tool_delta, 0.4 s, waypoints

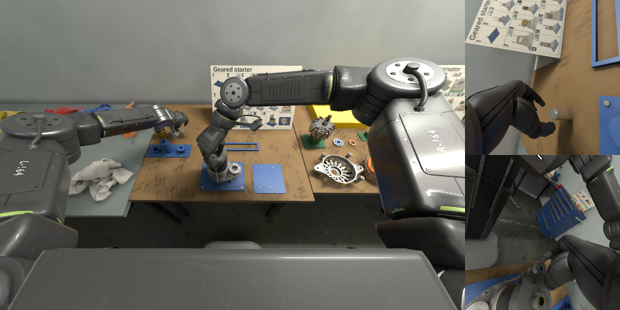R -57 402 257, -5 100 2, -71 -2 -71, 12, tips 13 22 104, 12 57 105, 5 37 55, -8 35 49, -18 35 45. L -251 560 540, -29 93 23, -62 0 -79, 21, tips 13 -16 104, 13 -63 106, 5 -37 63, -8 -34 56, -18 -33 50. Base. Head 0 56. Camera 627, 0 83 56, 100 0 0

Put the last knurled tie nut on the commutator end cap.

R501500512500500500488t500505499i501494498m500500500r500500499l501499499 L500500500500500500499t500500500i500500500m500500500r500500500l500500499 B500500500 E500499
